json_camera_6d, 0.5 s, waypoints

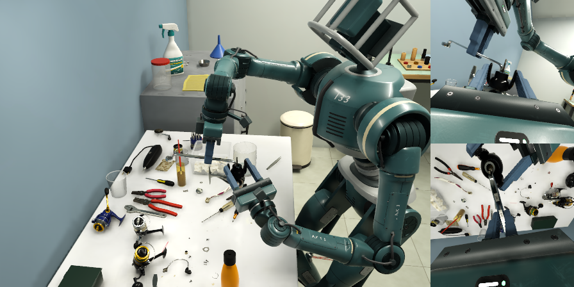R -19 39 1097, -13 87 48, -1 49 -87, 12. L 62 66 1107, -43 -76 49, 90 -31 32, 56. Base. Camera 1609, -2 -87 -49
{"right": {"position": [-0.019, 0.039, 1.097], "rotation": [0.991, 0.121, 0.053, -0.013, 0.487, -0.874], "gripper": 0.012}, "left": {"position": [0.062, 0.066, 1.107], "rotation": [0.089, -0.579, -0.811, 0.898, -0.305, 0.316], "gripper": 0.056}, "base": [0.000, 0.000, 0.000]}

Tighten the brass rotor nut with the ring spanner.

{"right": {"position": [-0.023, 0.040, 1.100], "rotation": [0.992, 0.113, 0.048, -0.013, 0.489, -0.872], "gripper": 0.000}, "left": {"position": [0.062, 0.065, 1.107], "rotation": [0.091, -0.577, -0.812, 0.897, -0.306, 0.318], "gripper": 0.046}, "base": [0.000, 0.000, 0.000]}
